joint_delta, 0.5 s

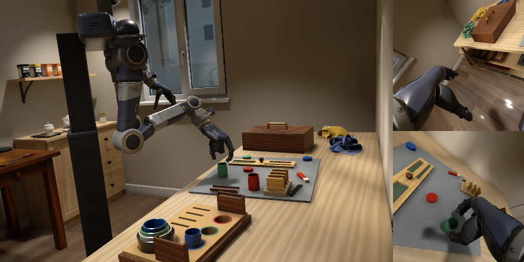R joints -16 -5 -1 108 -35 -89 68, 391 -222 89, 0 0 -100, 58 -82 0, 53, tips 15 13 124, 24 81 125, 7 81 126, -10 40 66, -22 39 60. L joints 39 7 6 141 19 -114 -18, 306 335 264, 0 0 -100, -97 -25 0, 96, tips 15 12 123, 21 -106 124, 4 -106 125, -13 -107 122, -28 -104 102. Torso joints 687. Base. Camera -69 -1398 432, 29 94 -18, 95 -31 -9

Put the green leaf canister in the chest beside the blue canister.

R502498501487501511505499t500500500i500500500m500500500r500500500l500500500 B500500500
